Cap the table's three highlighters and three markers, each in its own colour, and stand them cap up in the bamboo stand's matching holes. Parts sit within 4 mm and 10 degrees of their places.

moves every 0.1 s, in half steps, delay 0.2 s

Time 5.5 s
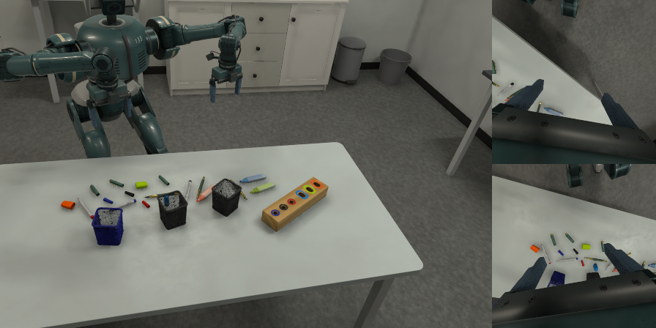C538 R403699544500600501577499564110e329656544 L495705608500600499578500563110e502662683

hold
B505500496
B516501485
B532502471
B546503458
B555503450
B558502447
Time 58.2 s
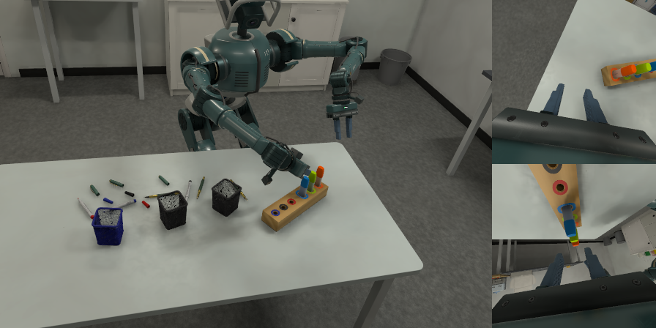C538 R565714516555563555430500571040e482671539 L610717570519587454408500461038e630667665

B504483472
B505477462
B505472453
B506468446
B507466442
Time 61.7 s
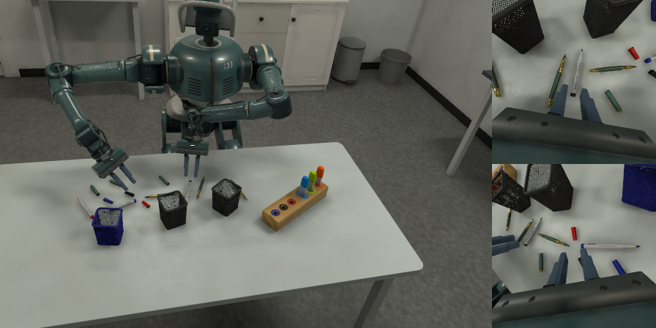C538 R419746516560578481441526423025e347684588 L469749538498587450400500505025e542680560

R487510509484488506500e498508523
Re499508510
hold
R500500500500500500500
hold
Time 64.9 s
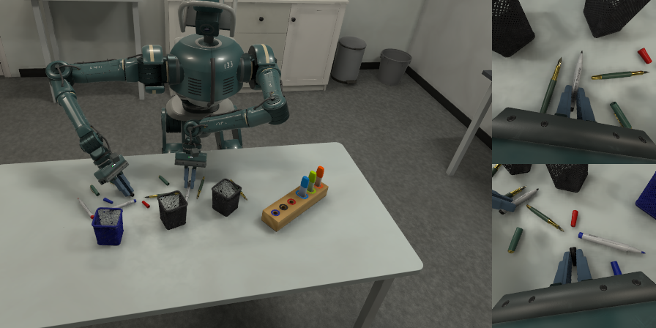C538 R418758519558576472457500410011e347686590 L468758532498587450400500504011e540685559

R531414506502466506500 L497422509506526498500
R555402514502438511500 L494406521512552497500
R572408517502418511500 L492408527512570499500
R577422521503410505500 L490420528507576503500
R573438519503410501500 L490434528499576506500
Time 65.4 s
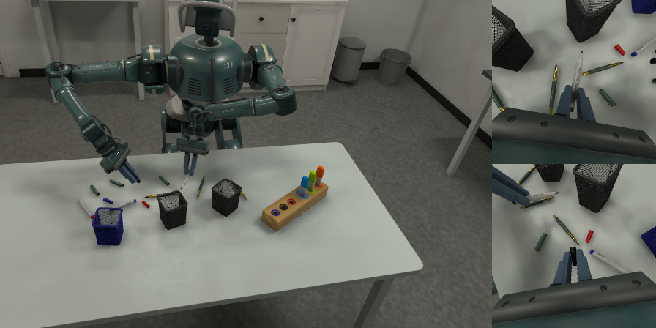C538 R426740521560580492487499401011e348684587 L467741535487590457404501529012e546676560

R564450517502418496500e559468405 L491444526494570506500
R548464514501436494500e552472430 L493460522492554506500
R530478509499458496500 L496474512492536506500
R515490504501480497500 L497488507495518503500
L498496501
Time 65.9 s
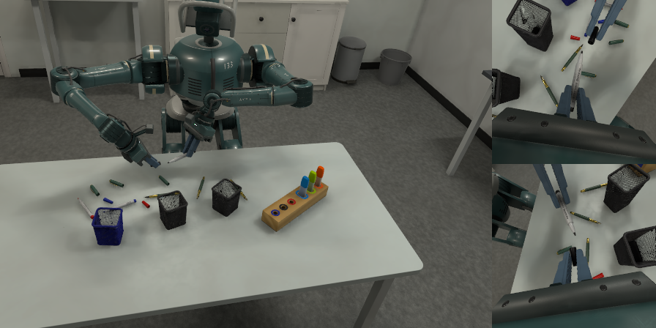C538 R443726526551579535557500418011e363675561 L465726542461587470439500579012e561670565

hold
R500500500500500500500
R500500500500500500490 L500502500500500500490
R503500501 L497502499
R504498502498500501500 L493502497
R512498507 L490502492502500499500
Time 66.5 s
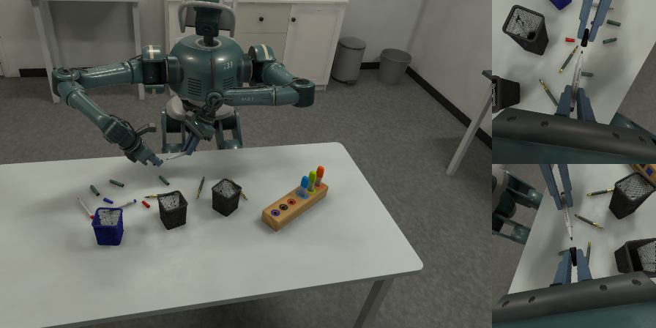C538 R444726526550579537559500419011e364675560 L464725542459587471441500581012e561671565

R516498509 L486502490
R515500512 L484500491
R514500510 L486500490
R514500510 L485500488
R514500510 L486500490
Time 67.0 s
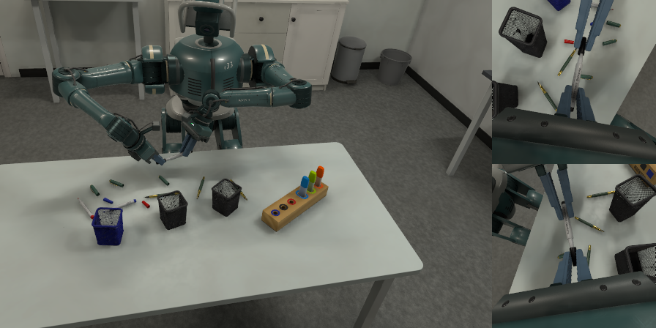C538 R446726528549579536559500419011e364674559 L461726540460587471441499581011e558671564

R513500508 L487500492
R518498512 L486500490
L484500491
hold
R512498511 L489500495e494496499
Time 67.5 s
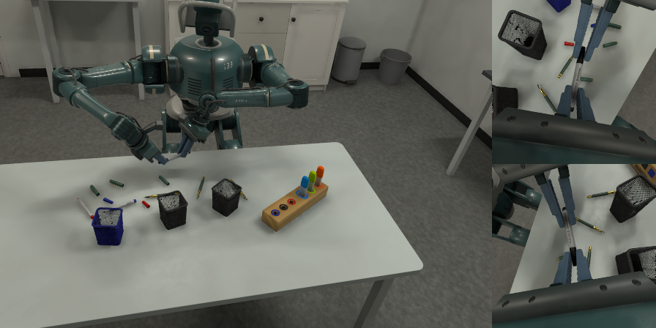C538 R448726529548580535559500419011e365674559 L460726539461588472441500581011e556671563

R509498506 L493500497
R504498502 L500500500
R500500500 L502502503
R497500499 L502502503
hold
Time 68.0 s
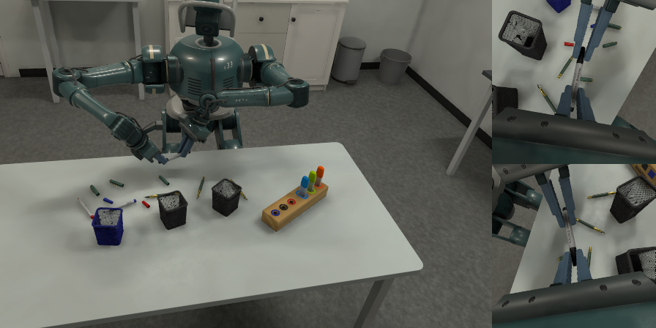C538 R448726529549579536559500419011e365674559 L460725539460587471441500581011e557670564

hold
hold
R498500497500500500504 L503500501500500500514
hold
L503500501
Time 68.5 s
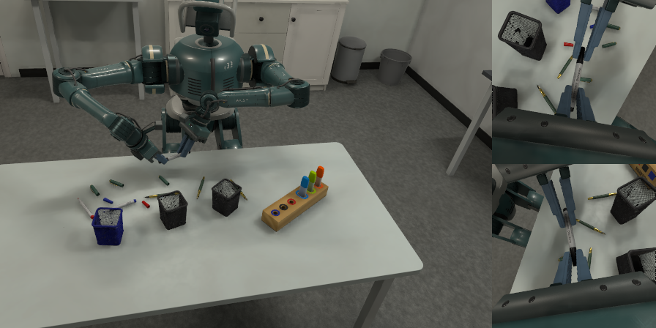C538 R448726529549579536559500419011e365675559 L460726539460587471441500581017e557670564

hold
L506488506
L517464511
L531452518508482502500
L549460523526450507500
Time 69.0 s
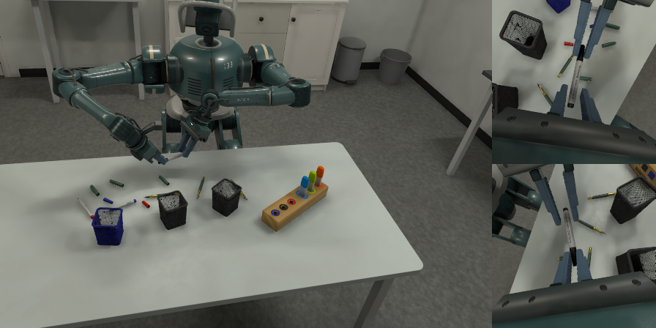C538 R447726529549579536559500419011e365675559 L462722540460587471441500581025e559669565

L556476523538426511500e537482519
L555490521542418513500e532482519
L551498519541416511500
L550502517541414511500
L549504516540412509500
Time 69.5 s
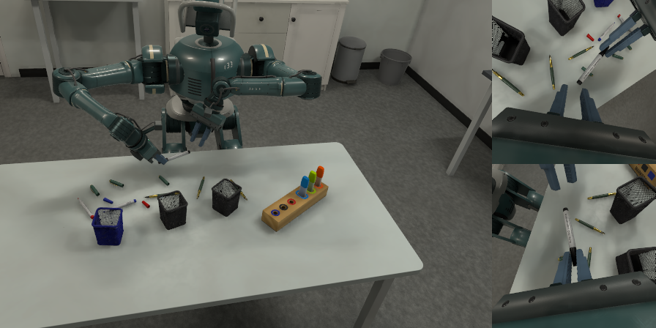C538 R447726529549579536559500419011e365675559 L474716546467591475410477536025e566664569

L546506515540412509500
L546506515539412508500e529494519
L546506515537412509500e532492522
L546506515536412507500e532496522
L546508515537412504500e532498522
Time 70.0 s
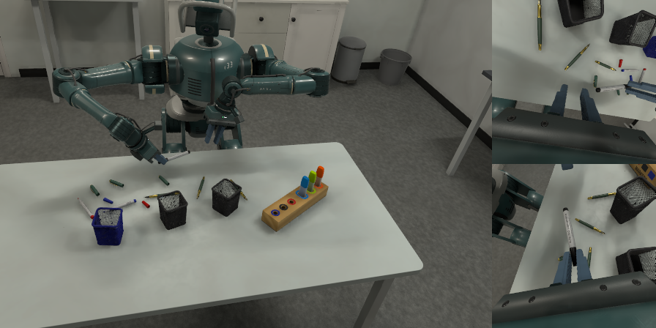C538 R447726529549579536559500419011e365675559 L488718550474596487422471444025e576663575

R512498497494496502500 L546508515537412504500e531498525
R535492491483490507500 L546508515537410504500e533498528
R568486483467480512500 L546508515537410504500e531500528
R599482475453470517500 L545508513536412503500e534500530
R619478469443462519500 L545510513537412502500e533502531
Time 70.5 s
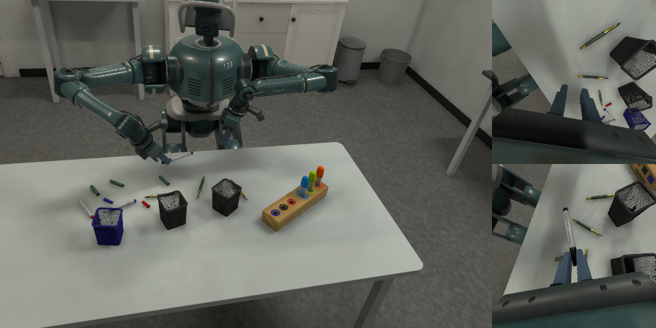C538 R452725527545583532563495423011e367673557 L499720554475597497483493402025e583663580

R626476466439458517500 L546510515539412501500e531504532
R628476465440454514500 L546510515539412501500e534504537
R629478467438452512500 L545510513540412499500e532504537
R629478467440450511500 L545510513540414499500e530506538
R631480466441448508500 L545510513541414497500e531508539
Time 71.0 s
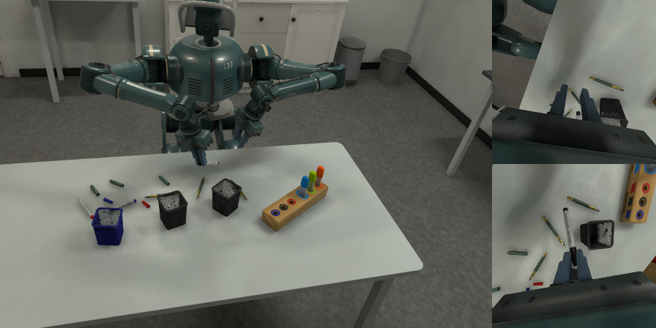C538 R488719519526596493590473466011e401657541 L512722558470595510565528430025e593664591

R630480464441446508500 L543510514543414496500e528508539
R630482464440446507500 L543510514545416496500e527508540
R631484466441444506500 L545510513545416496500e526508543
R631486466442444503500 L545512513547418495500e525512541
R628494465443444502500 L545512513550418496500e523512542
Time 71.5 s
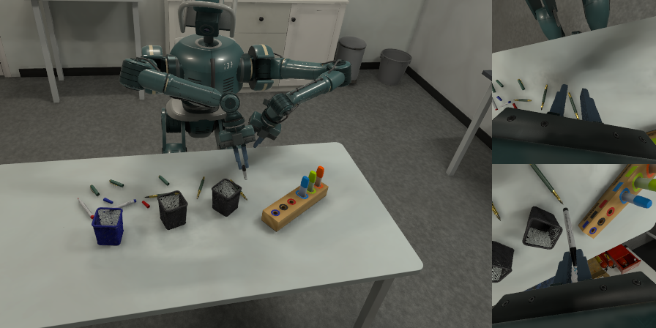C538 R523714511533584457594478527011e431652541 L524725562460589520591539510025e601666602

R622502467445448501500 L545512513553420496500e519510540
R599512472455456501500 L542510513552424494500
R565524483471470500500 L539510512550430496500
R533528488484484498500 L533508509543442496500
R511524491 L524508508531460496500
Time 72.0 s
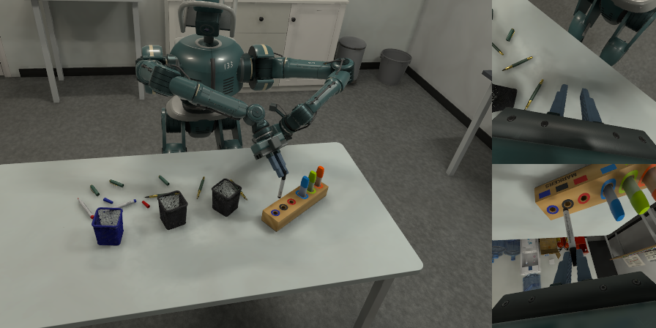C538 R551716505554563444573499568011e450658543 L535728565446580526558514580025e606670613

R499516496 L513504506518476498500
L506502501507490500500
hold
hold
hold
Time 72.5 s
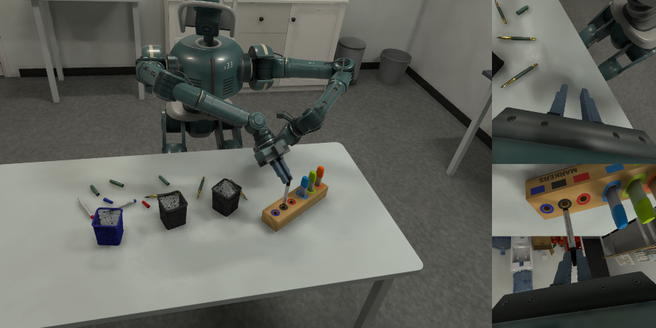C538 R552719504556561443571500570011e451661542 L539729566441576526540500592025e607671616

hold
R500506500
R502512499499500498500
R502516499
R500516500
R500516500
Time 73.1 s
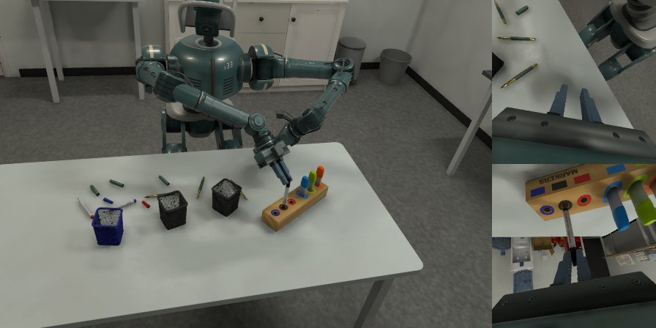C538 R553721504556560443572500570011e451662542 L539729566441576526540500591025e607671616

R500516500
R500516500
R500516500
R500510500
hold
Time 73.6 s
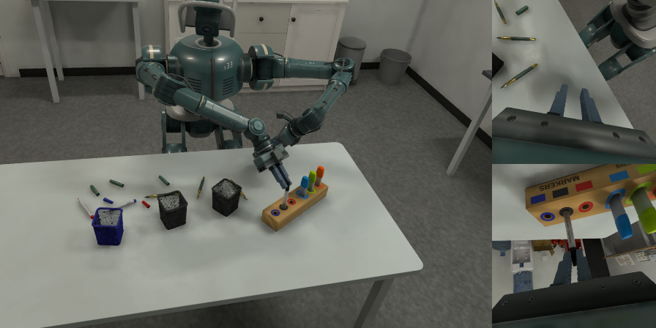C538 R553725504556560443572500570011e452664542 L539729566441576526541500591025e607671616

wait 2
R500514500500500500490
R500528500
R500532500
R500526500500500500514
R500516500
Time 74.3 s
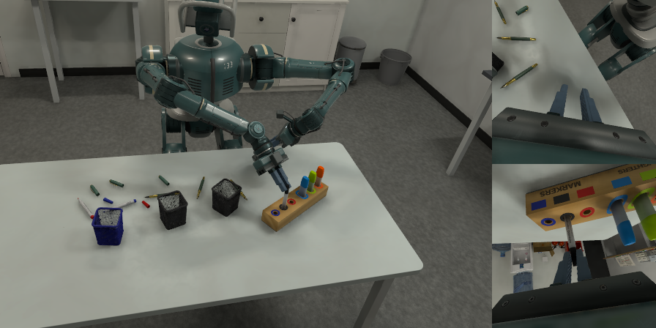C538 R553729504556560443572500570011e452667541 L539729566441576526541500591025e607671616

hold
hold
hold
hold
R485482517
R465466531502504496500
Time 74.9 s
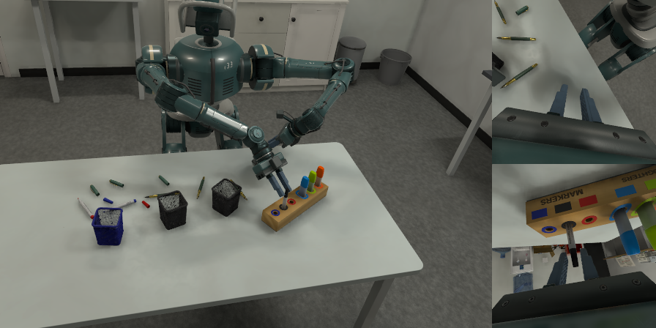C538 R552732504556560443572500570025e453669541 L539729566441576526541500591025e607671616

R436458531518528483500e446460491
R413460524534552472500e433472487
R403474517543566464500e428494483
R403494509544574458500 L497500499
R405508506543578457500 L483500497
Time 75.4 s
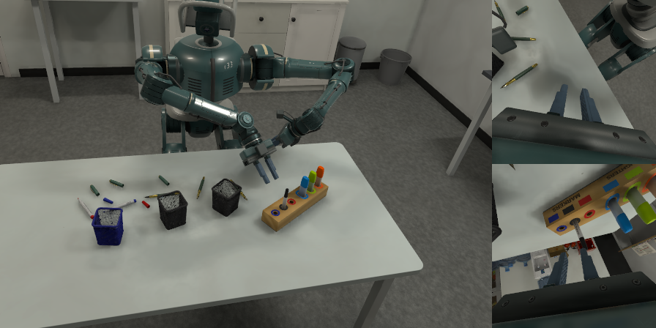C538 R538723510550563440585479549025e442662539 L539729566441576526540500591025e607671616

R406512503540580456500 L464500493501500497500
R406514500536580457500 L438500486
R407516502534580458500 L424502483e474480443
R407518502532582457500 L436502487498500501500
R409520501529584457500e448532498 L460500491
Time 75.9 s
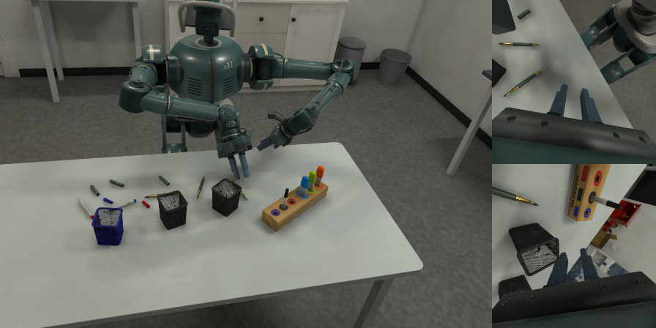C538 R513725511531571436576442472025e425669535 L529729564442577526541499591025e605670611

R411520499524584457500e451530502 L482498495
R411520499520584458500e447534504
R409522501518586459500e447536507 L500500500
R411522499514588459500e451532509
R410524498512590461500
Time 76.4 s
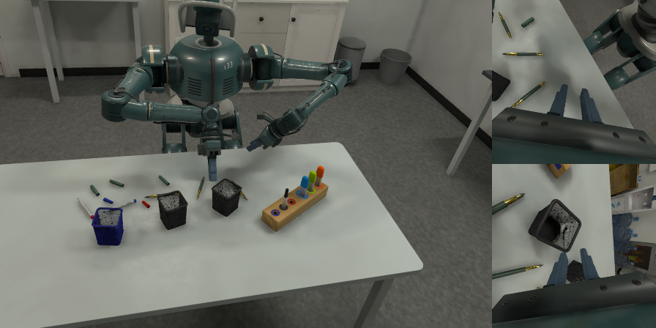C538 R489730511511578438507438422025e410678534 L522729563442577526540500591025e602667603

R410524498509590463500
R410524498504588463500
R410524498503590464500
R411526499499592467500
R411526499496592469500
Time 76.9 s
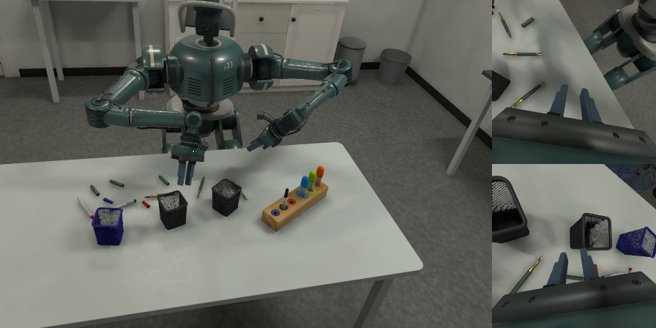C538 R464736510491583446429456445025e396687538 L522729563442577526540500591025e602667604

R410526498493592471500
R410526498491592472500e452518529
R408528499489594476500e457514529
R410528498486592478500
R414528497483588482500
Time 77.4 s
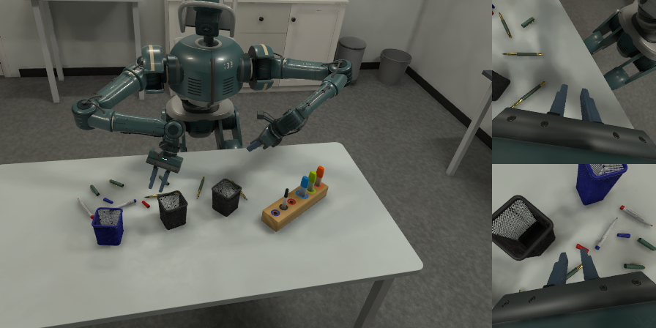C538 R440743510473587458404481522025e382695545 L522729563442577526540500591025e602667604

R421524497483580485500
R441518498486560490500
R461512499491540494500
R481506501496520498500
hold
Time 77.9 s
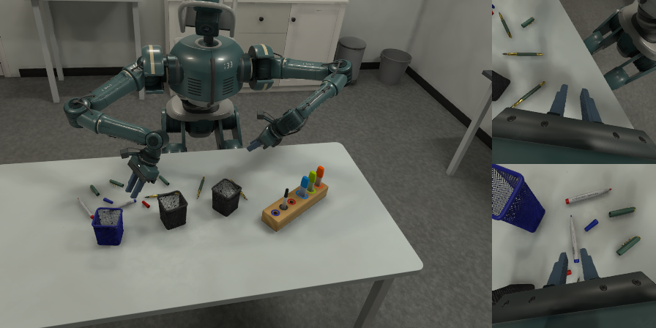C538 R421750509460587471439499580025e373698552 L522729563442577526540500591025e602667604

hold
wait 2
R491508489
R481516479
R481528479
R487534484497498499500
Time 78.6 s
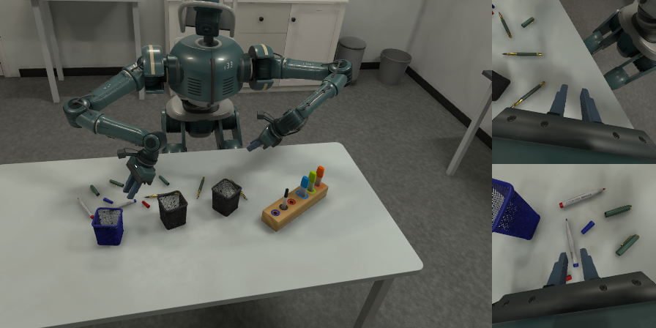C538 R419751508459587472444500583025e372699553 L522729563442577526540500591025e602667604

R494534492
R497528499
R501516502
hold
hold
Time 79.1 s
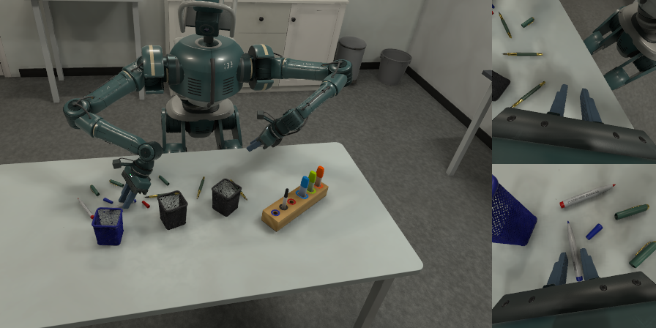C538 R416759505459587471443501582025e372701554 L522729563442577526540500591025e602667604

R502504499502500499475
hold
hold
L500500500501500502500
hold
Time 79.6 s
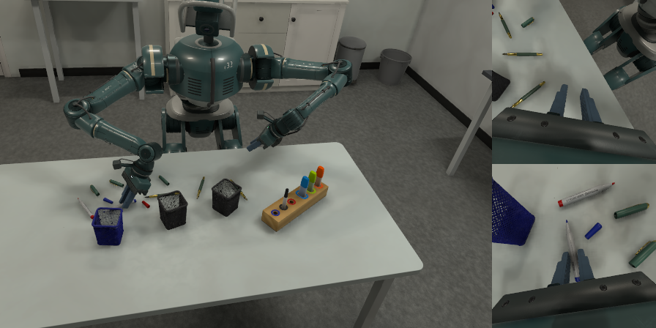C538 R416759505459587472443500582013e372701554 L522729563442577526540500591025e602667604

hold
L499500498
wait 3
R502486499500500500506
R502466499
R500442500500498500500
R498432501500496500500
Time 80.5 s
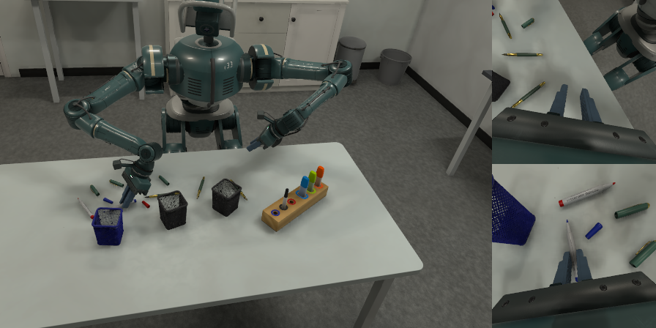C538 R416758505459587472443500582011e372701554 L522729563441576526540500591025e602668604

R498446501e494474499
R500468500500502500500
R500486500
R500496500500502500500
R500500500
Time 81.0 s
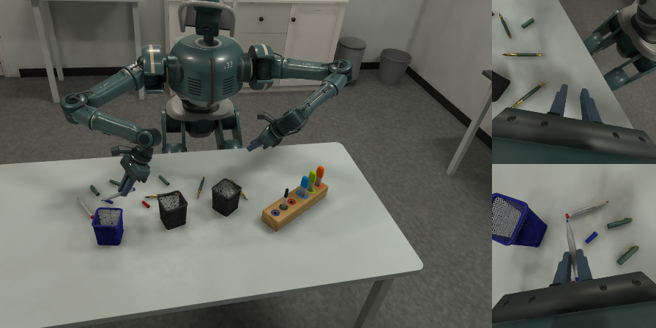C538 R416745505459587471442500582012e370696554 L522729563441576526540500591025e602667604

hold
hold
B500498500
B500493500
B500488500
B499482500
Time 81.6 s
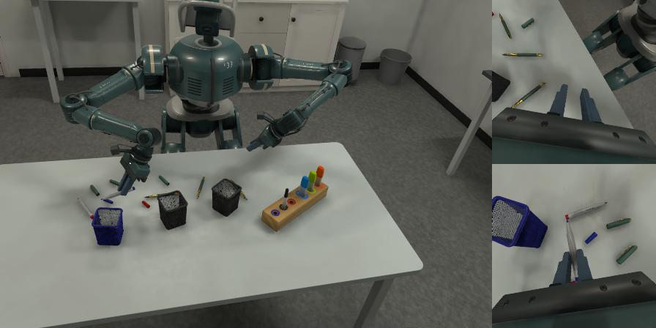C538 R415744505459587471443500582012e370696554 L521729563441576526540500591025e601667603

B499478499
B499474499
B499471499
B499467499
B499465499
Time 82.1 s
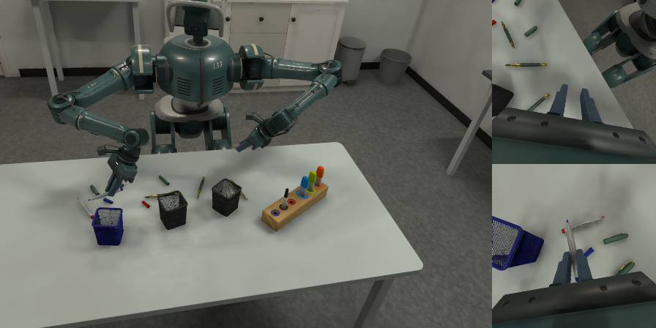C538 R403744502459587471443500582012e358696551 L509729560441576526541500591025e589667601

B499464499
B499463499
B499462499
B499462499
B499464499
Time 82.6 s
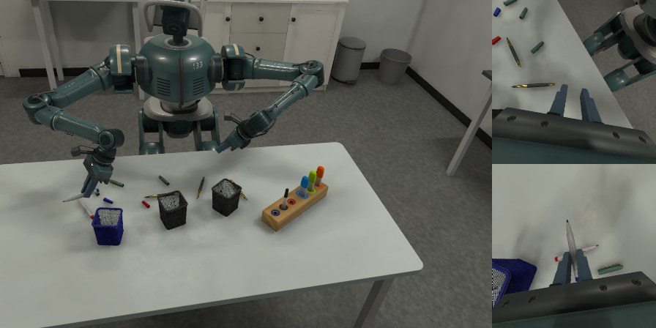C538 R385744499459587472444500583012e342696549 L491729557441576526541500591025e574667597

B500467499
B500469499
B499472499
B499475500
B499480500
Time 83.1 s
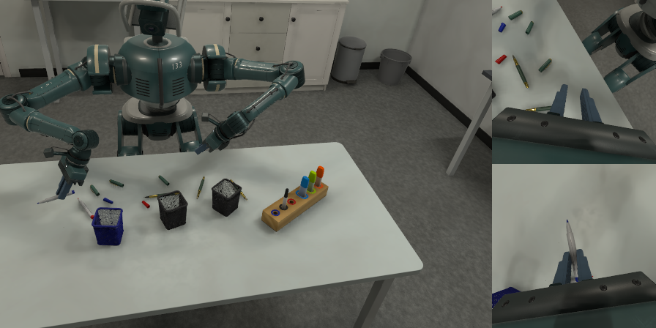C538 R365744495459587472444500583012e321696545 L472729552441577527541500591025e552667592

B500485500
B500490499
B500494500
hold
hold
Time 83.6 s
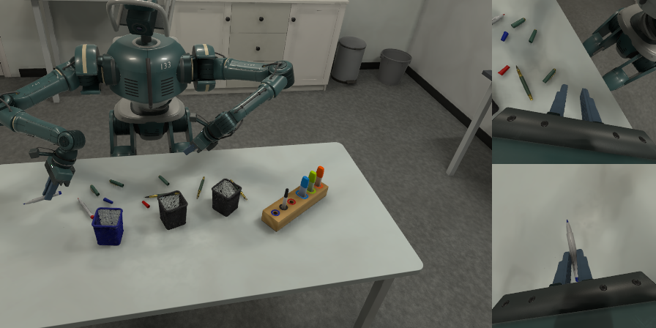C538 R358744494459587472444500583012e314696543 L464729551441577527541500591025e545667591

L498502497
L480508484501500497500
L456514467498500494500
L428524447499500491500
L407532430499500491500e417496397
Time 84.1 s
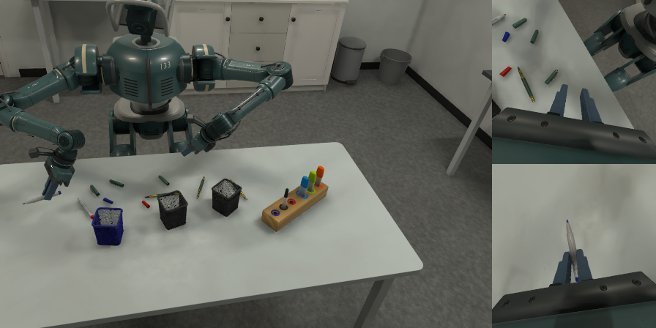C538 R358744494459587472444500583012e313696543 L460731548443578527541499591025e541667585

L397536422498500494500e406504399
L397534422498500497500e402516411
L398534424497498499500e399528421
L397536422e397538432
L397536422498500504500e397554443
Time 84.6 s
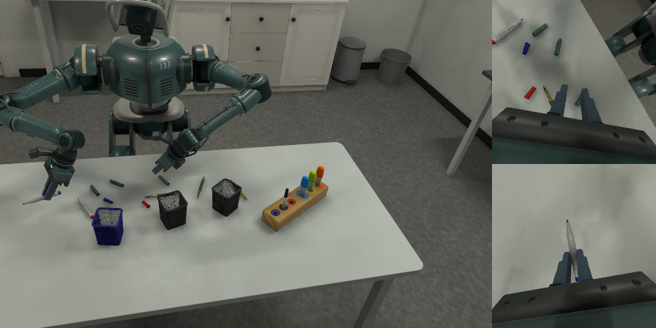C538 R358744494459587472444500583012e313696543 L437738530447581526542498591025e523668564

L398536424500500507500e398572455
L410530430500498507500
L425526442500496507500
L448518458502498506500
L468512473501498504500
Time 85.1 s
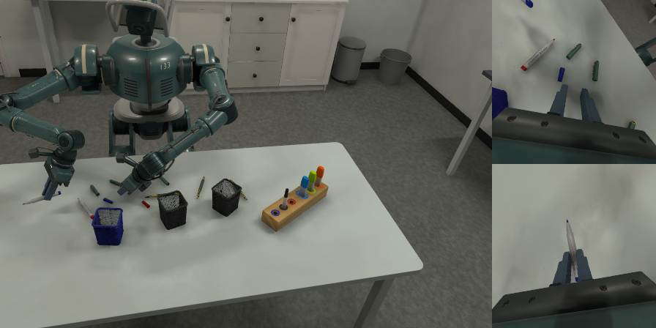C538 R358744494459587472444500583012e313696543 L411747510443578526541499591025e495683549

L486506486
hold
hold
hold
L487508509
L473516518500502500500
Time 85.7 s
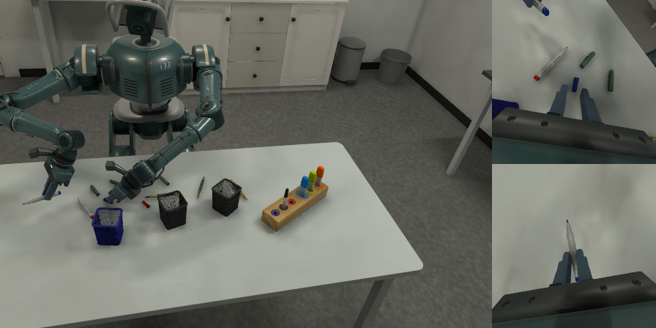C538 R358744494459587472444500583012e313696543 L405749506441576526540500592025e484689548

L473528521
L483532511
L492532506
L497528502
L500516500
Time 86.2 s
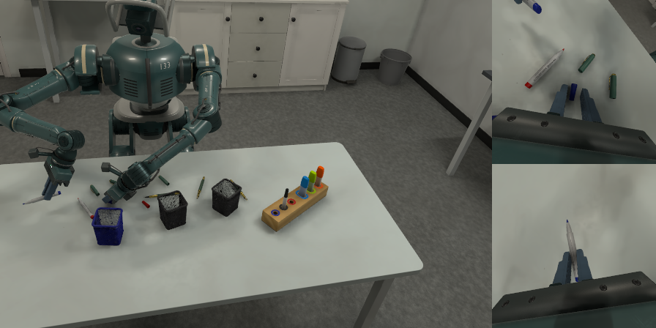C538 R358744494459587472444500583012e313696543 L401754509441576527541500591025e482692548

hold
hold
L500506500500500500475
hold
L501506502
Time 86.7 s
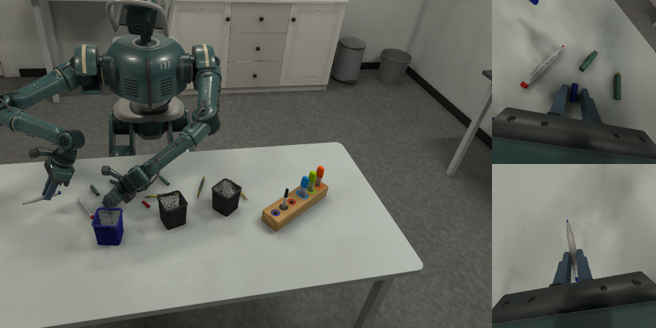C538 R358744494459587472444501583012e313696543 L400757509441576526541501591022e481694548

hold
hold
hold
R523496506508482497500 L503478501501500497497e503476498
R549492513517460493500 L512450504501498497500e521458496
R581486520525434491500 L545430511498490494500e566432502
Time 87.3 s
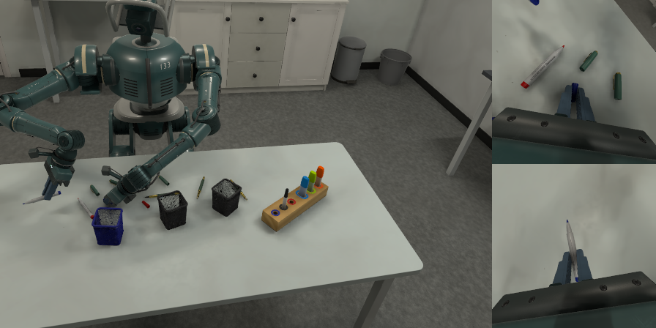C538 R358744494459587472443500582012e313696543 L400757509441576526541500591011e481694548

R603482528530414487500 L584432518498482489506e602420516
R615480532530404487500 L610438525499476488500e622418532
R615480532526404488500 L621450530501474490500e619426545
R618480532520402487500 L626458531501472490500
R620480533516400484500 L629462532500470493500
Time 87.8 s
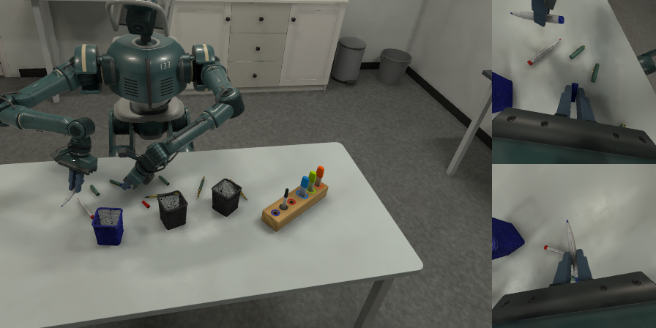C538 R385740502490597476402494516012e319694538 L422740514444581515525499597011e507673554

R620480533511400483500 L629466532501470497500
R623480533505400482500 L629468532502470499500e603470593
R624478535499400481500 L629470532500472500500e594478601
R627478535497402481500 L628472530499472503500e587492608
R631476535492402477500 L623476529500474507500e577508612
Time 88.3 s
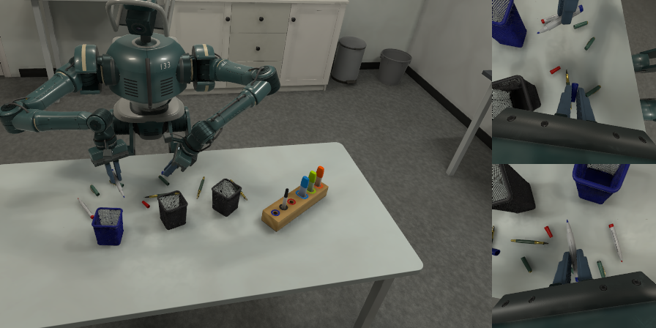C538 R418734511522597490427509432012e333694530 L456730523444583499498499600011e535663577

R633476537488404474500 L613480525498476508500e564520606
R625478537483410475500 L585486520497482507500e544522584
R616480533481420474500 L557490513499490506500e528524556
R588486523484442479500 L528496506499496503500e512516526
R556490516490462485500 L510498501500498500500
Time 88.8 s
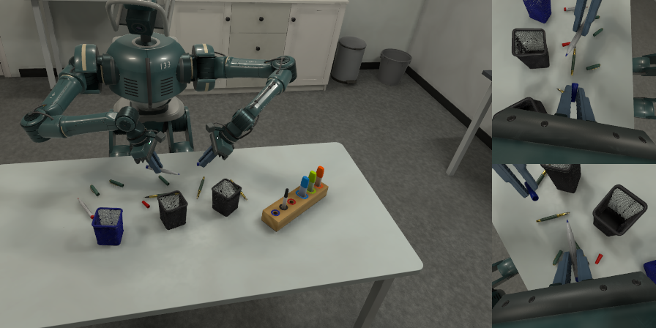C538 R451728522544590507504506400012e354697524 L481725529440579487479500598011e549668601

R527494508494482492500
hold
hold
R500500500500500500500
hold
B500499500
